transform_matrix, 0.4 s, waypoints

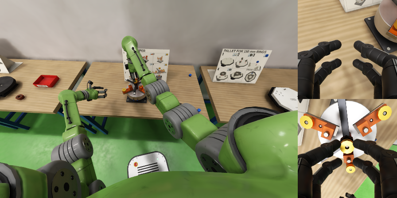R 661 -25 207, 0 0 -100, -98 -18 0, 19, tips 18 -18 146, 18 17 146, -18 17 146, -18 -18 146. L 641 230 141, 61 -46 -64, -60 -80 0, 19, tips 18 18 147, 18 -18 147, -18 -18 147, -18 18 146. Base. Camera 104 -13 743, 55 -12 -83, -21 -98 0
right matrix: 0.176 -0.984 -0.003 0.661 -0.984 -0.176 0.002 -0.025 -0.003 0.002 -1.000 0.207; gripper: 0.019; thumb: 0.018 -0.018 0.146; index: 0.018 0.017 0.146; middle: -0.018 0.017 0.146; ring: -0.018 -0.018 0.146
left matrix: 0.511 -0.603 0.612 0.641 -0.386 -0.797 -0.464 0.230 0.768 0.000 -0.640 0.141; gripper: 0.019; thumb: 0.018 0.018 0.147; index: 0.018 -0.018 0.147; middle: -0.018 -0.018 0.147; ring: -0.018 0.018 0.146
base: 0.000 0.000 0.000

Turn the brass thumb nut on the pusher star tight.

right matrix: 0.696 -0.718 0.000 0.662 -0.718 -0.696 -0.001 -0.025 0.000 0.001 -1.000 0.196; gripper: 0.018; thumb: 0.018 -0.017 0.146; index: 0.018 0.016 0.147; middle: -0.018 0.016 0.146; ring: -0.018 -0.017 0.146
left matrix: 0.511 -0.604 0.612 0.641 -0.387 -0.797 -0.463 0.230 0.768 -0.001 -0.641 0.141; gripper: 0.020; middle: -0.018 -0.018 0.146
base: 0.000 0.000 0.001
